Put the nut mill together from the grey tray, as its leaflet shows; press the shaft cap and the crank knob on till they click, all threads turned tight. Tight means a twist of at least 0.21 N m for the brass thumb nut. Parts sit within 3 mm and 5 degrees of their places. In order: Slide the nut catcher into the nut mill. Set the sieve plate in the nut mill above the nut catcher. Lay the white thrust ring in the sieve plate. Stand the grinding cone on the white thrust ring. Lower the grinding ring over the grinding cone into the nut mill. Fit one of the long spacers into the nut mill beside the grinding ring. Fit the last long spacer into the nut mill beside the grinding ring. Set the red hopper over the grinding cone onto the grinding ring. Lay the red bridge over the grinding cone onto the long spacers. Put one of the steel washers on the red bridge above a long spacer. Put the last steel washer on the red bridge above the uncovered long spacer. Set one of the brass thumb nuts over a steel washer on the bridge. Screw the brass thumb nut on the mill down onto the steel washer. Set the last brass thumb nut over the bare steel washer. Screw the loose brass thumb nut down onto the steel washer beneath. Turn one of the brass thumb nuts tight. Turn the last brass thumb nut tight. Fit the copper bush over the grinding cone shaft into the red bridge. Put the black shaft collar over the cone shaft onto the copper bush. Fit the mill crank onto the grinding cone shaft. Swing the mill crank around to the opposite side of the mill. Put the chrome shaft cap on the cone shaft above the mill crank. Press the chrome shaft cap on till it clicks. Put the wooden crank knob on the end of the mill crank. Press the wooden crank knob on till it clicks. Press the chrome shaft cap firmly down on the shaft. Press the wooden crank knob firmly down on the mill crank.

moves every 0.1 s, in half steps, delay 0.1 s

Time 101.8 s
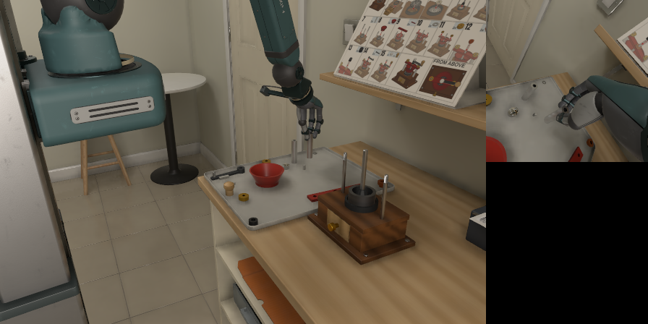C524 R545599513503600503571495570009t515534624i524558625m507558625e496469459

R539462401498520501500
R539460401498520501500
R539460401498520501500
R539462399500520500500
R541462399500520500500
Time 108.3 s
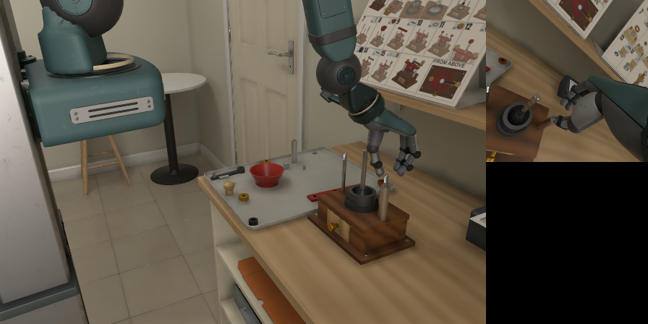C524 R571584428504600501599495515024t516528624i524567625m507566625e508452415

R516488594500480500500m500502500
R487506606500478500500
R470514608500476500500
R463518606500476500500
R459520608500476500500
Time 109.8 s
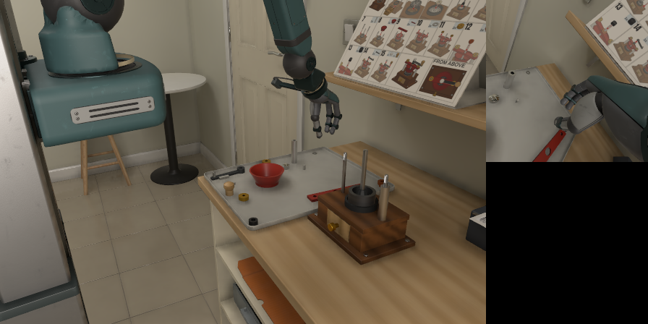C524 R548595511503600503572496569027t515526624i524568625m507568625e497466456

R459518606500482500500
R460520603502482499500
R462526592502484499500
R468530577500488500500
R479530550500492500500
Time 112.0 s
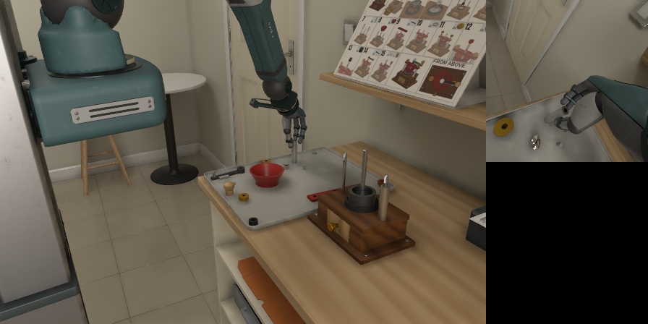C524 R535614538503600503559496580027t515526624i524568625m507568625e490489472

Rt500504500i500496500m500495500
hold
Ri500496500m500494500
Rt500503500i500496500m500494500
Rt500503500i500496500m500494500
Ri500495500m500494499
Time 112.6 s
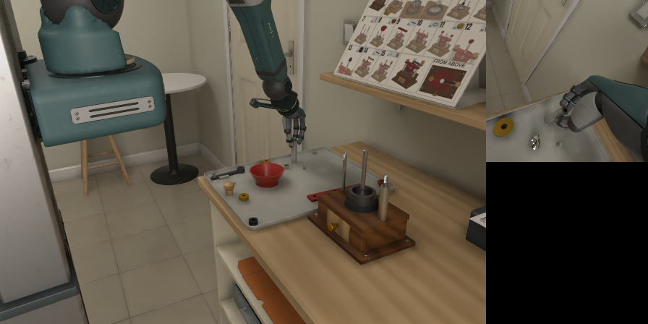C524 R535614538503600503559496580016t516530624i524563625m507560626e490489472

Rt499503500i500495500m500494499
Rt499499500i500495500m500499500
Rt500501500i500499500
Rt501506499i499499499m499498499
Rt501510498i499498499m499496498
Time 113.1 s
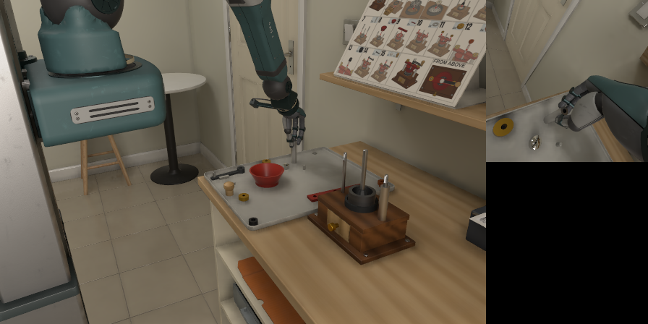C524 R535614538503600503559496580012t515531624i524558626m507557626e490489472

Rt501507498i499498499
Rt501507498i499496499m500495498
Rt500506498
Rm500496499
hold
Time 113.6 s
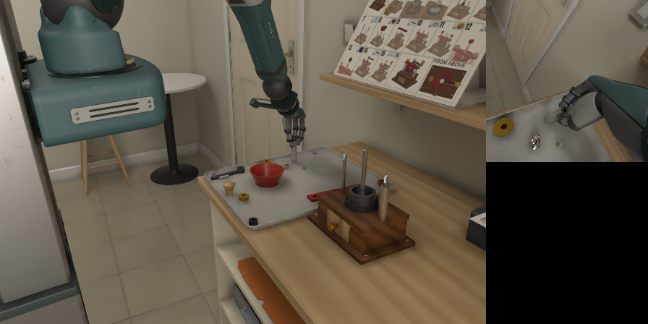C524 R535614538503600503559496580009t516533624i523559625m506555625e490489472

hold
R500466500
R502436493
R508424463500506500500
R515434427500510500500
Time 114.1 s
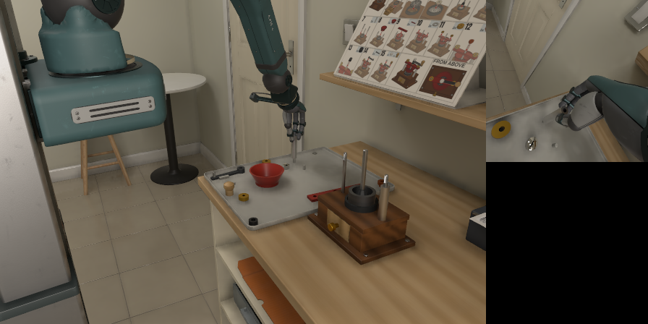C524 R535606537503600503560495580009t516532624i523559625m506555625e490479470

R520444406500514500500t500508498i500495498
R522450401498516501500t500509498m500496498
R524454398498516501500t500510497i499495498
R525454396498516501500m500495498
R525454396500518500500
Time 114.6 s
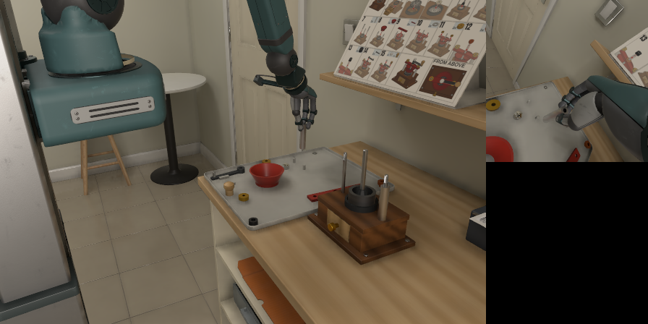C524 R540592513503600503569495572009t515533624i524558625m506555625e493461457

R525454398500518500500
R525456398498518501500
R525456396498520501500
R525454396498520501500
R525454396498520501500
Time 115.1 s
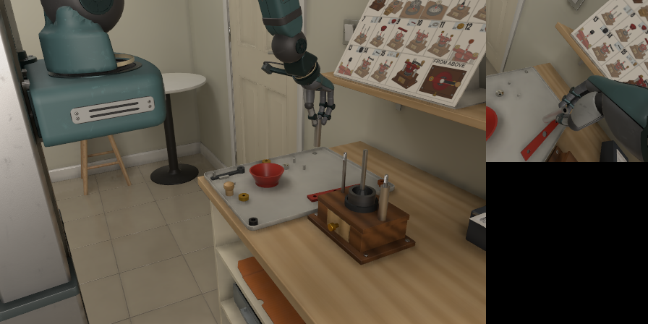C524 R546579484504600503582495558009t515533624i524558625m507555626e493447442

R525454396498522501500
R525458398500522500500
R524466405500520500500
R521478416498518501500
R515496440498514501500
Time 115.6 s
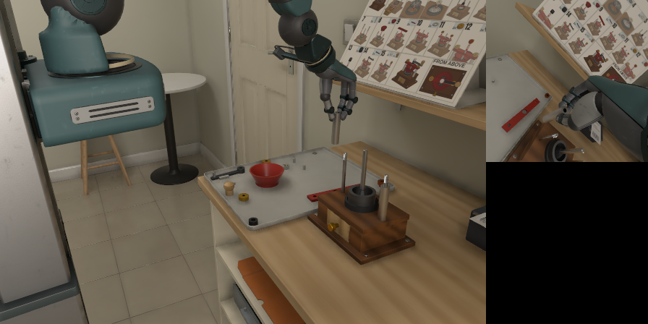C524 R551570462504600502590495543009t515533624i524558625m507555626e491438428

R508510463
R505512483500504500500
hold
R501500497
hold
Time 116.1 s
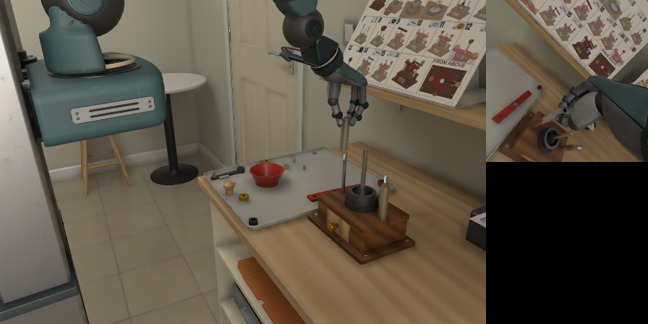C524 R553571455504600502592496538009t515533624i524558625m507555626e492439426

hold
hold
hold
R503502497
R506504494
R505508496500500500500
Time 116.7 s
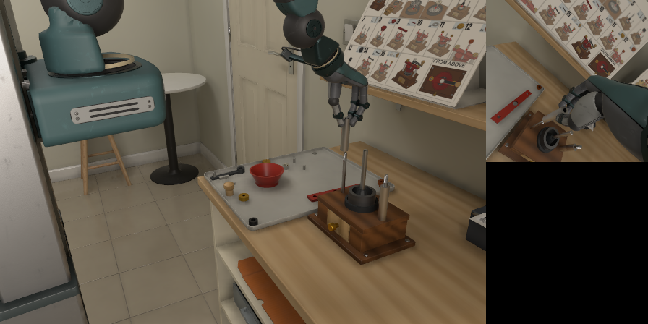C524 R553571455504600502592496538009t515533624i524558625m507555626e493439426

R502508499
R500510500500500500500
R499508498
R499506498
hold
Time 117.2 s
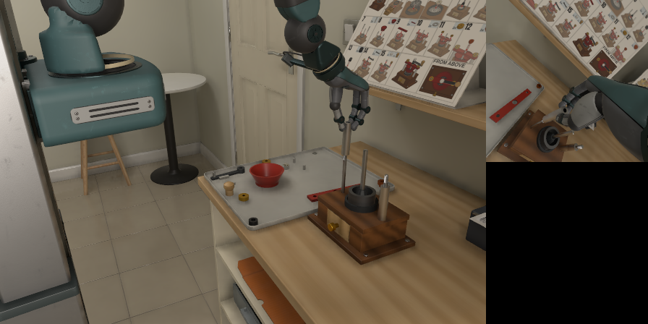C524 R553573454504600501593496538009t515533624i524558625m507555626e495441426

R500500500
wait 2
R501510502
R499522503m499494497
R499528503
R499530503
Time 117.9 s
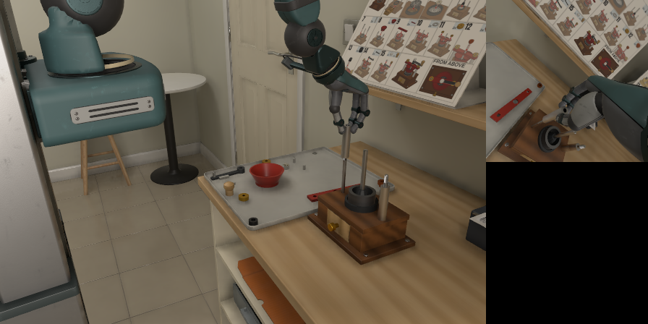C524 R553577455504600501592496538009t515533624i524558625m506555625e497443428

R499540503
R501552502
R500558500
R500556500
R500550500
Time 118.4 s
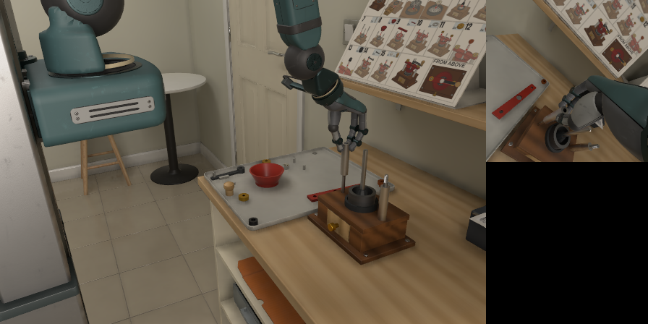C524 R553589455504600502592496538008t515533624i524558625m506555625e505453431

R500544500
R500534500
R500522500
R500510500
hold
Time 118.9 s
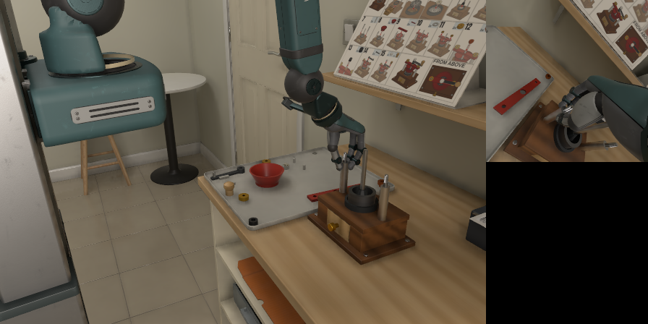C524 R553598455504600502592496538008t515533624i524558625m506555625e509460433

hold
Rt500507498i499497499m500496498
Rt500502500i500499500m500499500
Rt500499500i500501500m500501500
Rt500497500i500503500m500503500
Rt500495500i500505500m500505500
Rt500494500i500507500m500511500
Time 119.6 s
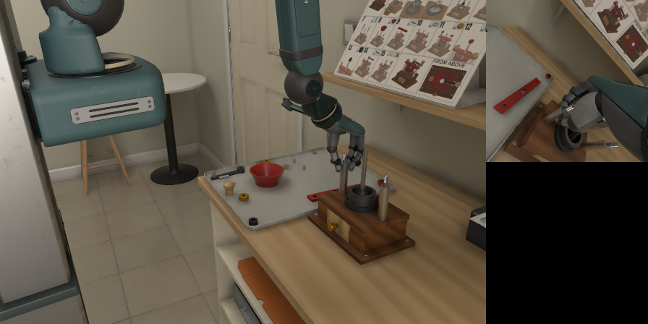C524 R553598455504600502592496538015t515530624i524561625m506558625e509460433

Rt500497500i500505500m500509500
Rt500501500i500502500m500505500
Rt500502500
Rt500501500
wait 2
R500468500
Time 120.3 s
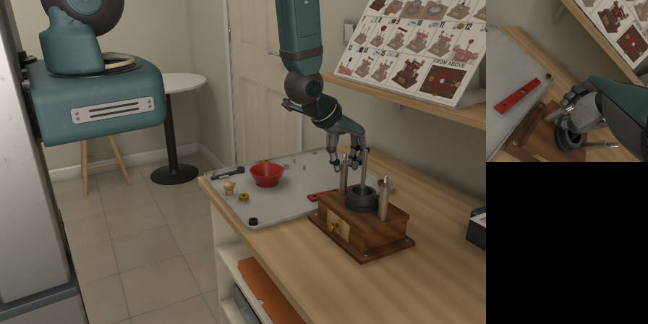C524 R553598455504600502592496538023t515528624i524566625m506566625e509460433

R500436500
R497420499
R497426499
R500442500
R503460501
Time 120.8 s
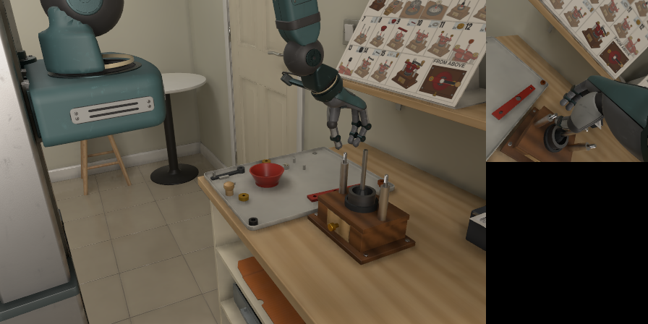C524 R553580455504600502592496538023t515528624i524566625m506566625e499446429

R500480500
hold
hold
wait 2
Ri500501500
Rt500493502i501511501m501504501
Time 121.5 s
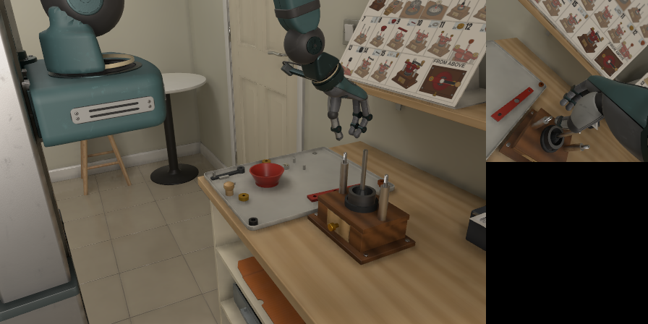C524 R553578455504600502592496538023t515528624i524566625m506566625e498444428

Rt498472501i501531498m501521500
Rt498455495i499549490m500540496
Rt500447482i498550482m498552486
Rt501463483i497533485m497544483
Rt500479486i498517489
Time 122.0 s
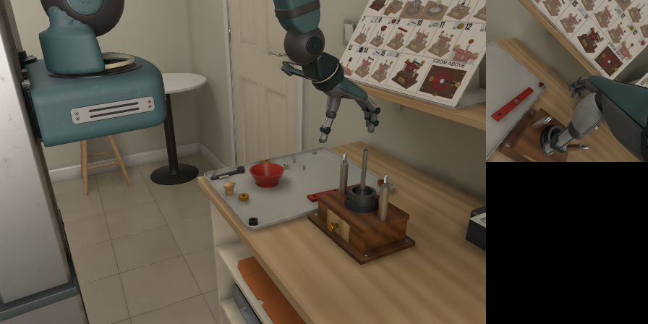C524 R553578455504600502592496538096t515469611i522626610m504624613e498444428

Rt501493494m499511493
Rt501497496
R497502503500498500500t501502502i500494505m500493505
R482518521497490499500t500511509i500488510m500487510
R464536542496482499500i500488509
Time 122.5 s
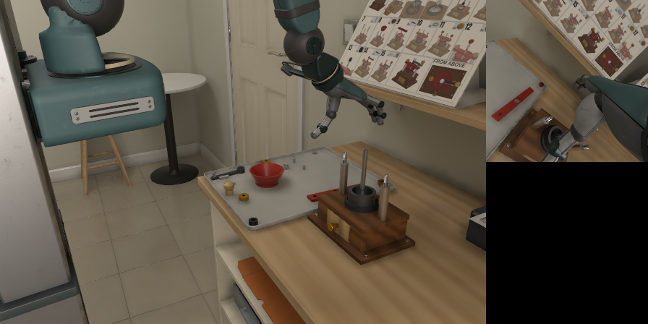C524 R552579457504600501591496540096t515468610i522624612m504624614e498445429

R447550561495476498500t500510507i500489508m500490507
R438556571495472498500t500507504i500495504m500495504
R434558572495470498500i500496503
R435560574495468498500t500499500i500499500m500499500
R433560575495468498500t500497498i500495502m500497501
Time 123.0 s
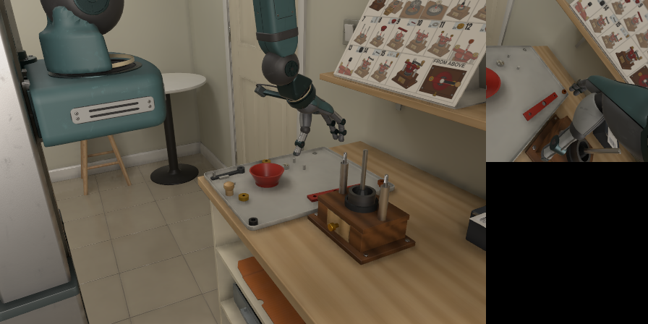C524 R537594473506600497578497562096t515479618i521614620m504615621e499456444

R431560575495468498500t500498499i500499500m500499500
R433560575495468498500t500502500
R433560575496468495500t500505502i500499500m500499500
R437554569497470497500t500502501i500502499m500501500
R447546559497476497500t500503501i500499500m500499500
